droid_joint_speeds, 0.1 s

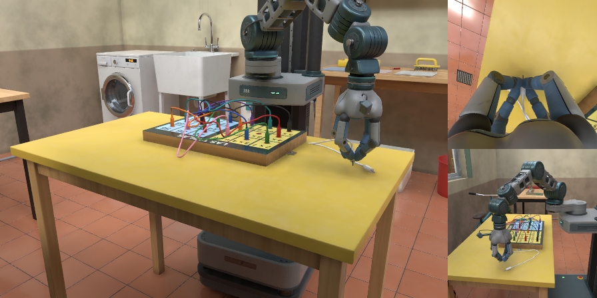R joints -20 -31 52 75 0 53 169, 523 426 50, 0 0 -100, -48 -88 0, 11, tips 0 -11 153, 10 0 152, 0 20 157, -17 0 156. Torso joints 572. Base. Camera 1447 556 349, -84 -44 -31, -46 89 -1

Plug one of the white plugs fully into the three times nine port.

[0.05, 0.05, -0.37, 0.11, -0.20, 0.31, 0.15, 1.00, 0.000, 0.000, 0.000, 0.000, 0.000, 0.000, 0.000, 0.000, 0.000, 0.000, 0.000, 0.000, 0.000, 0.000, 0.000, 0.00]
